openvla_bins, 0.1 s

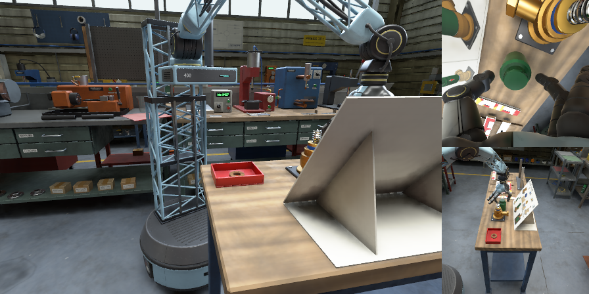R 414 -1 643, -1 96 29, -47 -27 84, 86, tips 0 -56 176, 30 125 157, 0 53 178, -30 124 158. Camera 287, 0 -96 -29

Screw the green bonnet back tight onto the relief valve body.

128 134 129 128 128 128 144 128 128 128 128 128 128 128 128 128 128 128 128
